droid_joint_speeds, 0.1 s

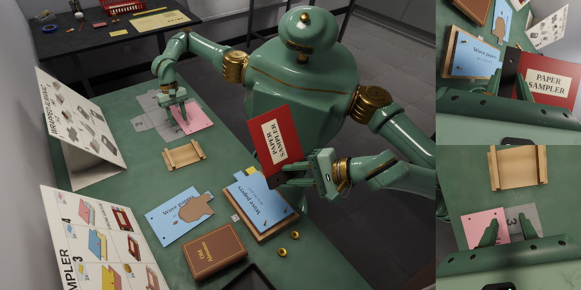R joints 105 114 -85 137 -100 92 -65, 319 -385 72, 19 31 -93, 87 -50 1, 44. L joints 96 54 -60 112 -80 77 17, 483 105 219, 3 -81 -58, -32 -56 76, 31. Torso joints 214. Base. Camera 926 138 773, -59 -33 -74, -49 87 0

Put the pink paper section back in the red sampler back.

[-0.20, 0.70, -0.02, -0.30, 0.24, 0.07, -1.10, 0.60, 0.00, 0.00, 0.00, 0.01, 0.00, 0.00, 0.01, 1.00, 0.000, 0.000, 0.000, 0.00]
